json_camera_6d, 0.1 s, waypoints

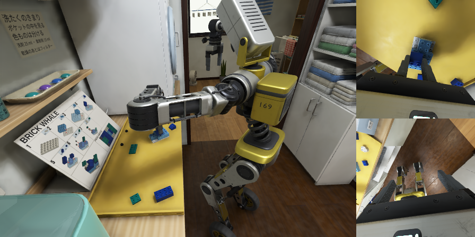R 210 -310 990, 6 84 53, 67 -43 61, 110. L -98 56 860, 6 84 53, -50 -43 75, 30. Base. Camera 571, -6 -84 -53
{"right": {"position": [0.210, -0.310, 0.990], "rotation": [-0.744, -0.319, 0.588, 0.666, -0.433, 0.607], "gripper": 0.110}, "left": {"position": [-0.098, 0.056, 0.860], "rotation": [-0.863, 0.313, -0.397, -0.502, -0.434, 0.748], "gripper": 0.030}, "base": [0.000, 0.000, 0.000]}

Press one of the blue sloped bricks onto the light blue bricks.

{"right": {"position": [0.211, -0.311, 0.991], "rotation": [-0.744, -0.319, 0.588, 0.666, -0.433, 0.607], "gripper": 0.110}, "left": {"position": [-0.098, 0.060, 0.862], "rotation": [-0.858, 0.320, -0.402, -0.510, -0.430, 0.745], "gripper": 0.000}, "base": [0.000, 0.000, 0.000]}
